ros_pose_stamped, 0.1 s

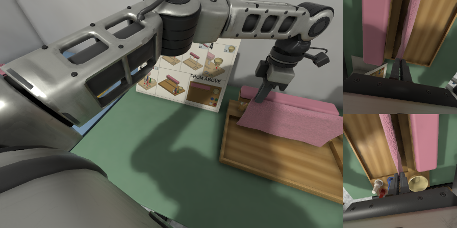R 583 -265 938, 0 0 -100, 99 17 0, 5. L 542 -28 940, 0 -1 -100, -99 -17 0, 4. Base. Head 31 48. Camera 108 41 1233, 58 35 -74, 52 -86 0
right_pose: {position: {x: 0.5827, y: -0.2653, z: 0.9381}, orientation: {x: 0.644, y: 0.765, z: -0.001, w: 0.001}}
right_gripper: {position: 0.0046}
left_pose: {position: {x: 0.5416, y: -0.0278, z: 0.9403}, orientation: {x: 0.766, y: -0.643, z: 0.004, w: 0.003}}
left_gripper: {position: 0.0043}
base: {forward: 0.0000, left: 0.0000, turn_left: 0.000}
head: {pan: 0.544, tilt: 0.834}

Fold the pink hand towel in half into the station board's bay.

right_pose: {position: {x: 0.5789, y: -0.2658, z: 0.9236}, orientation: {x: 0.643, y: 0.766, z: -0.001, w: 0.002}}
right_gripper: {position: 0.0047}
left_pose: {position: {x: 0.5371, y: -0.0289, z: 0.9248}, orientation: {x: 0.766, y: -0.643, z: -0.001, w: 0.001}}
